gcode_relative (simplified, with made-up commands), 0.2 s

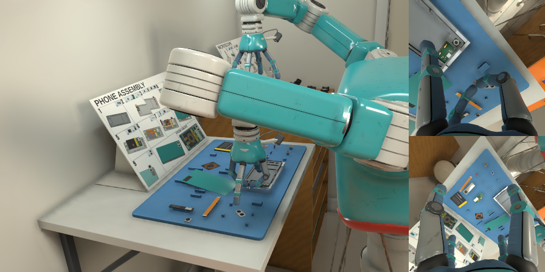R 404 -191 265, 0 0 -100, 1 100 0, 126, tips 0 -73 123, 72 0 123, 0 72 123, -72 0 123. L 334 127 55, 0 0 -100, -100 2 0, 3, tips 0 8 112, 88 0 115, 0 -9 112, -90 0 113. Base. Camera 83 892 480, 40 -85 -33, -91 -40 -9

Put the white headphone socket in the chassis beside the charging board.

T2 G91 G1 X15.4 Y-36.2 Z-1.7 A0.0 B0.0 C0.0 S0.4
